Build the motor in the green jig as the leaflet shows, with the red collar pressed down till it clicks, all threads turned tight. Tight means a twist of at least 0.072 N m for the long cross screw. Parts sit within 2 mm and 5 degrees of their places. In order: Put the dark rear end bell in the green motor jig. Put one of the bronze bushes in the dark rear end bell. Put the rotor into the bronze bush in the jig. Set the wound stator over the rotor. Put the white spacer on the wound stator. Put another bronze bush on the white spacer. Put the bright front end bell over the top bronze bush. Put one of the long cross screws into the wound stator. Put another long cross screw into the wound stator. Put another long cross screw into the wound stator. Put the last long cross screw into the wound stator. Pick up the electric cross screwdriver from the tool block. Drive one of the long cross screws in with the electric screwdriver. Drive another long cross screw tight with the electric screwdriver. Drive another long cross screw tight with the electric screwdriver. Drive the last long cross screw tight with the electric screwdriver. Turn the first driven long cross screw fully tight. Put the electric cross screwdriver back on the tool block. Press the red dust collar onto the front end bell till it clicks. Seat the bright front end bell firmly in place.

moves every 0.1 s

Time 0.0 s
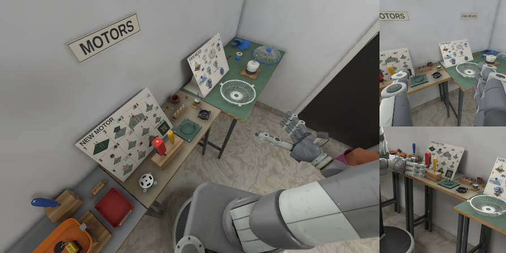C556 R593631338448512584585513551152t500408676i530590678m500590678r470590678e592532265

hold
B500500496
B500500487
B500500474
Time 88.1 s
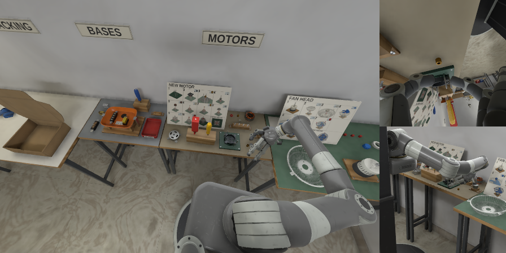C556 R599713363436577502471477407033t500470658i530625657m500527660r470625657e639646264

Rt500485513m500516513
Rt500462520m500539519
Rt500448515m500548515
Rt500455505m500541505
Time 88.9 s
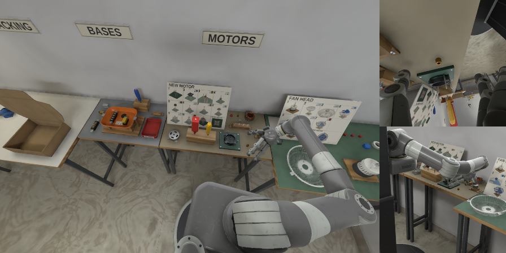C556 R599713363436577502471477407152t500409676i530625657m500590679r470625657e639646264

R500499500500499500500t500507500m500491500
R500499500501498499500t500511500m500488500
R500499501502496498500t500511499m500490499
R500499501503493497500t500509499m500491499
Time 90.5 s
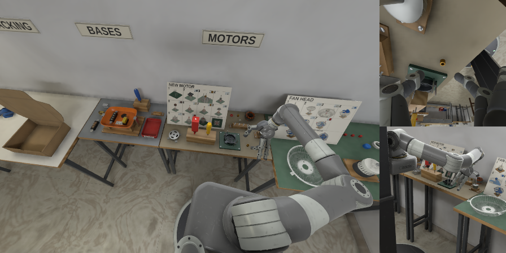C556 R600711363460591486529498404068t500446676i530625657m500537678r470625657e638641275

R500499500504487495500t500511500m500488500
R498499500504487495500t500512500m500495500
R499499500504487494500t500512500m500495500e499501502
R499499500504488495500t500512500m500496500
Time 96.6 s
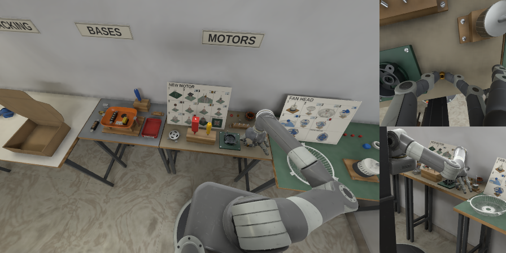C556 R600721364503600499593497463010t500481676i530614666m500514678r470616664e635651273

Ri500493504r500492506
Ri500493505r500492505
Ri500495503r500492505
R500500500i500495503
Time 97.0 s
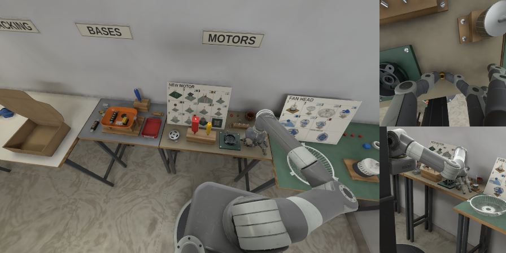C556 R600721364503600499593497463010t500481676i530608670m500515678r470606671e635651273

R500498500i500497502r500494503
R500494500i500497502
R499489500
R496485503500499500500
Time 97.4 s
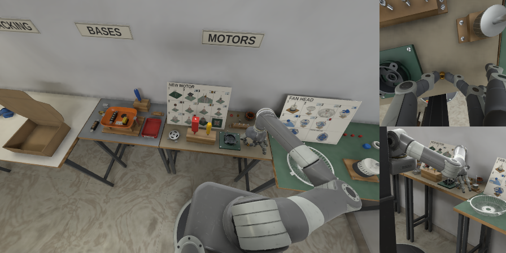C556 R599717364503600499593497463010t500481676i530604672m500515678r470601673e636649273

R491483508500497500500e500490513
R483482513500495500500e498490520
R474485518500494500500r500499501e495489528
R465488518500494500500e492490532
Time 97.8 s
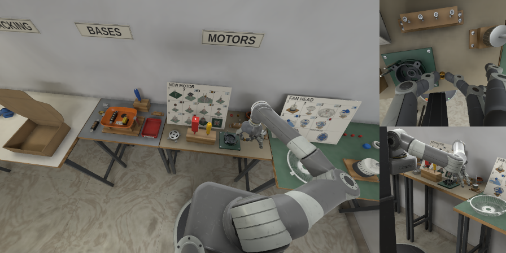C556 R590710370503600499596497471010t500481676i530604672m500515678r470601673e635644282

R460490514500493500500e491492530
R460493508500493500500e491494526
R464496502500495501500e492496520
R473498499500496501500e494499513
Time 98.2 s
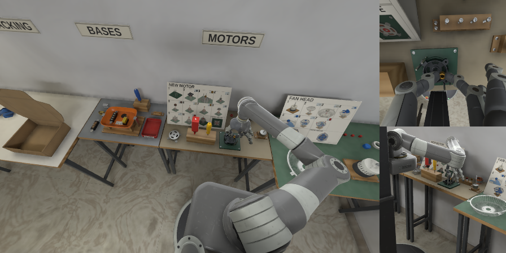C556 R574707373503600499598497479010t500481676i530604672m500515678r470600674e632641294

R484500498e496501507
R492501499
hold
hold
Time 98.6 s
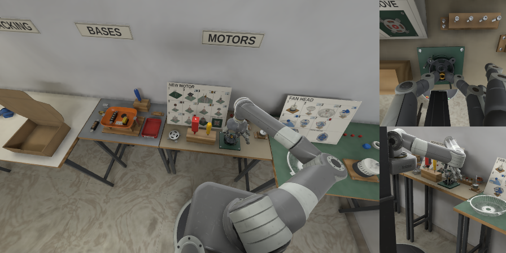C556 R571708373503600499598497480010t500481676i530604672m500515678r470600674e630641296

hold
hold
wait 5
R499501500
R499503501
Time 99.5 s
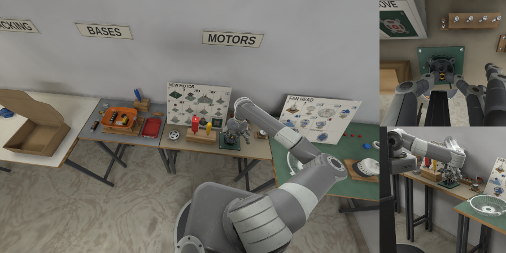C556 R571708373503600499598497480010t500481676i530604672m500515678r470600674e630641296

R499505501
R500508500
R500510500
R500512500e497512498
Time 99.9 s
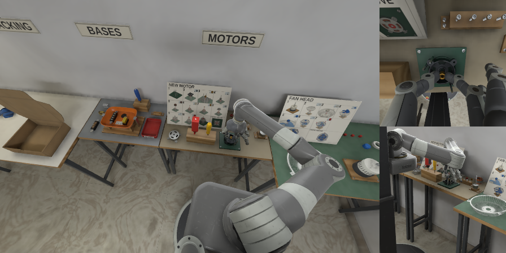C556 R571711373503600499598497480010t500481676i530604672m500515678r470600674e630643296

R500511499
R500509500
R500506500
hold
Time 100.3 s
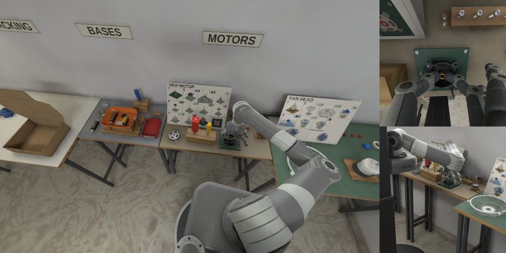C556 R570716373503600499598497480010t500481676i530604672m500515678r470600674e629647295

R500501500
R500500500
hold
hold
Rt500503499m500497499
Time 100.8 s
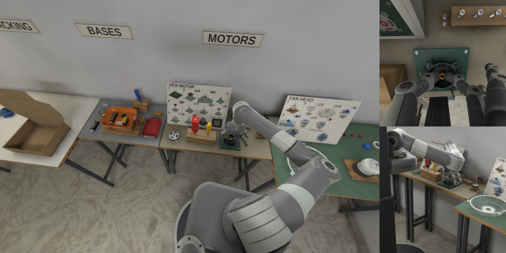C556 R570716373503600499598497480010t500481676i530604672m500515678r470600674e629647295

Rt500499500m500499500
Rt500498500m500501500
Rm500501500
hold
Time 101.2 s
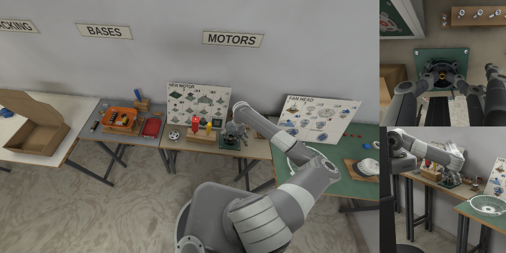C556 R570716373503600499598497480013t500480676i530604672m500515678r470600674e629647295

hold
Rm500502500
Rt500499500
hold
Rm500502500
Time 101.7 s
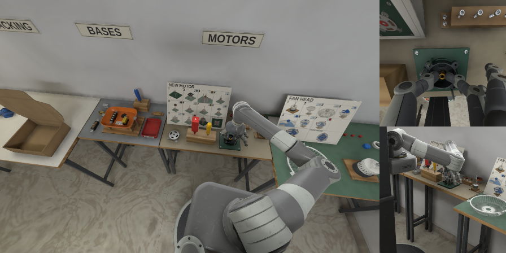C556 R570716373503600499598497480013t500480675i530604672m500516678r470600674e629647295

hold
Rt500498500
Rm500502501
Rm500503501
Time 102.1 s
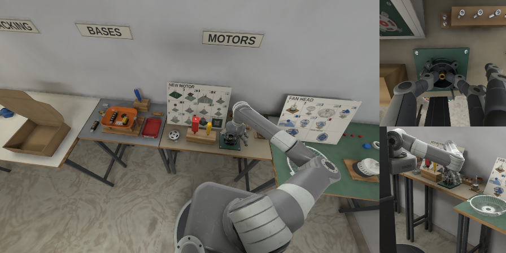C556 R570716373503600499598497480013t500479675i530604672m500516677r470600674e629647295

Rt500498501
hold
hold
hold
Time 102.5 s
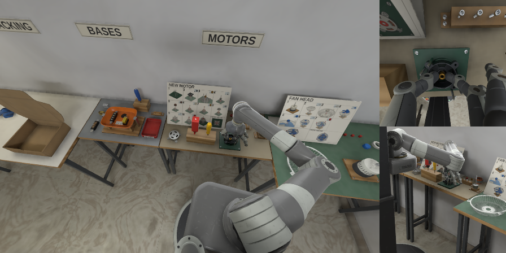C556 R570716373503600499598497480014t500479675i530604672m500516677r470600674e629647295

hold
Rm500504502
hold
hold
